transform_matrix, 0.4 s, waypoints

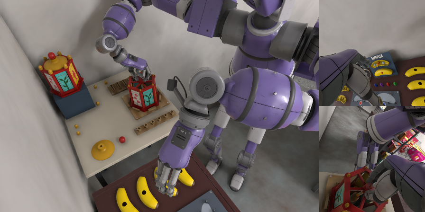R 259 -415 952, 2 3 -100, -58 82 2, 17, tips 15 29 124, 24 61 125, 6 62 125, -10 43 56. L 605 -7 1115, 0 0 -100, -100 0 0, 96, tips 15 12 123, 21 -106 124, 4 -106 125, -13 -107 122. Base. Camera 812 148 1632, -50 -43 -75, -58 81 -8
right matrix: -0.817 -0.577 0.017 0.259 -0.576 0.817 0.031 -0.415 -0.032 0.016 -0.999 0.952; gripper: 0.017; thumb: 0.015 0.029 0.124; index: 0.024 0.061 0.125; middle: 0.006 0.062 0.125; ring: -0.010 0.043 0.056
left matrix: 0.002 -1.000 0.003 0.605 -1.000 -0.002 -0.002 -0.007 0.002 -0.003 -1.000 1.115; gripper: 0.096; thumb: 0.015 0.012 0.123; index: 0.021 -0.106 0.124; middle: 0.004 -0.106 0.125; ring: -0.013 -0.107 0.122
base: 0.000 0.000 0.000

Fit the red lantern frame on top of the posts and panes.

right matrix: -0.812 -0.584 0.017 0.259 -0.583 0.812 0.031 -0.415 -0.032 0.015 -0.999 0.951; gripper: 0.016; thumb: 0.015 0.028 0.124; index: 0.024 0.062 0.125
